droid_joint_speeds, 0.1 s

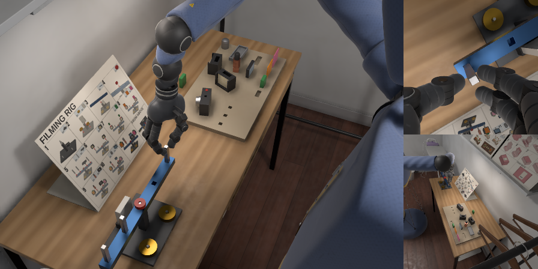R joints 108 27 -110 117 -64 11 106, 645 -4 190, -4 15 -99, 27 95 13, 13, tips 0 -19 176, 15 17 178, -15 17 178. Torso joints 714. Base. Camera 21 590 1156, 43 -52 -73, -77 -64 0

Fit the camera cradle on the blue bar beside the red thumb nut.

[0.18, 0.17, 0.04, 0.05, -0.14, 0.16, -0.20, 0.79, 0.000, -0.090, 0.000, 0.000, 0.089, 0.000, 0.000, 0.080, 0.000, 0.000, 0.000, 0.000, 0.00]
